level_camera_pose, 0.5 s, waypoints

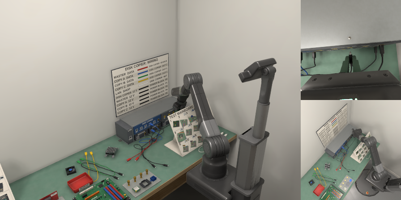R 175 1082 1927, -22 94 26, 76 0 65, 10. Base. Camera 1189, -2 44 90, 100 4 0
R544771732478594526576500565010 B500500500

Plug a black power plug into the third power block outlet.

R540771735478594527576499565000
